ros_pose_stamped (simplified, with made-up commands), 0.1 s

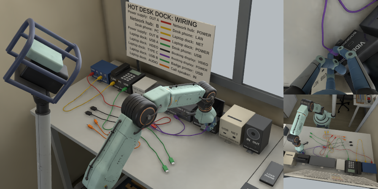R 623 -84 44, 21 7 -98, 96 15 21, 20, tips 0 28 102, 14 7 150, -9 5 149. Base. Camera -501 -759 1179, 59 56 -58, 65 -76 -7
pose: {position: {x: 0.6234, y: -0.0844, z: 0.0439}, orientation: {x: 0.644, y: 0.758, z: 0.094, w: 0.056}}
gripper: {position: 0.0200}
thumb: {thumb_x: 0.0000, thumb_y: 0.0283, thumb_z: 0.1023}
index: {index_x: 0.0136, index_y: 0.0074, index_z: 0.1495}
middle: {middle_x: -0.0092, middle_y: 0.0045, middle_z: 0.1488}
base: {forward: 0.0000, left: 0.0000, turn_left: 0.000}

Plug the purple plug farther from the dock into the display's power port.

pose: {position: {x: 0.6254, y: -0.0838, z: 0.0439}, orientation: {x: 0.644, y: 0.758, z: 0.094, w: 0.056}}
gripper: {position: 0.0198}
thumb: {thumb_x: 0.0000, thumb_y: 0.0284, thumb_z: 0.1017}
index: {index_x: -0.0099, index_y: 0.0046, index_z: 0.1383}
middle: {middle_x: 0.0148, middle_y: 0.0030, middle_z: 0.1360}
base: {forward: 0.0000, left: 0.0001, turn_left: 0.000}
